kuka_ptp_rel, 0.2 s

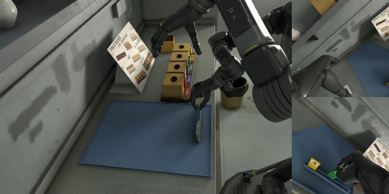R joints 63 10 -88 114 20 -102 92, 383 61 107, 11 1 -99, 99 4 11, 0, tips 15 40 125, 23 54 125, 6 53 126, -10 42 56, -22 42 51. L joints 109 58 -62 104 84 -104 43, 432 293 473, 0 0 -100, -100 0 0, 96, tips 15 12 123, 21 -106 124, 4 -106 125, -13 -107 122, -28 -104 102. Torso joints 355. Base. Camera 332 990 793, 24 -80 -56, -97 -23 -9

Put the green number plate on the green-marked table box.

R: PTP_REL {A1 1.37, A2 7.60, A3 0.67, A4 4.94, A5 1.90, A6 2.22, A7 -1.25}
R: GRIP(0.2)
L: PTP_REL {A1 -0.08, A2 0.12, A3 0.00, A4 0.05, A5 0.00, A6 0.09, A7 -0.05}
